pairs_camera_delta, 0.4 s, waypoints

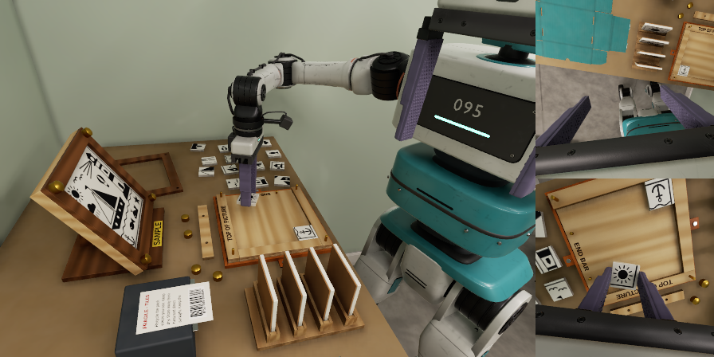R -48 42 791, -3 88 48, -18 47 -87, 47. L 212 -29 353, -5 84 53, -52 -48 71, 128. Base. Camera 1391, 5 -84 -53

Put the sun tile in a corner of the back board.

R: position x=+1 y=+47 z=-66 rotation rx=-0.7 ry=-14.3 rz=-7.7 grip=-10 | base forward=+0 left=+0 turn_left=+0.0
